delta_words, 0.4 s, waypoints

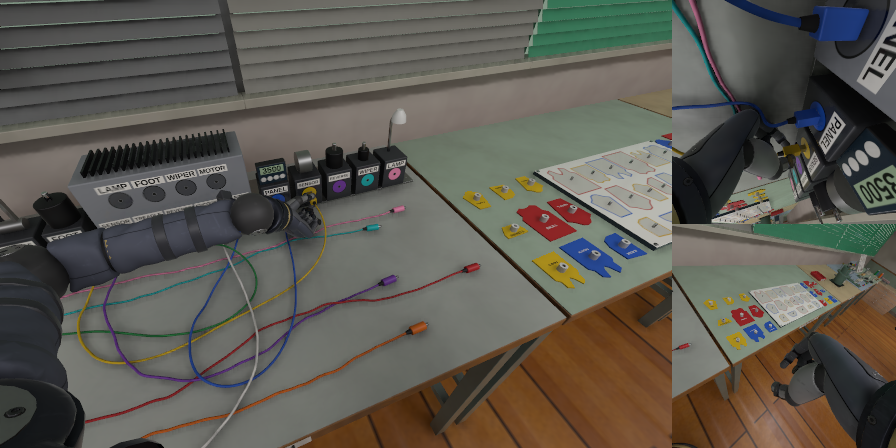R 488 206 143, -20 97 16, 64 1 77, 13, tips 15 27 125, 15 67 126, 7 43 74, -10 40 66, -22 39 60. L -59 451 568, 50 3 86, 0 -100 4, 4, tips 16 -33 124, 16 -58 125, 7 -45 65, -10 -42 58, -22 -41 52. Base. Head 20 43. Camera 1296, 0 68 74, 100 0 0

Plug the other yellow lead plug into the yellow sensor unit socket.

R right 0 close 1t500501499i499500500m500500500r500500500l500500500 L left 2 up 1 away 3 tipaway 0 close 4t500490497i502510497m500500500r500499498l501500499 B500500500
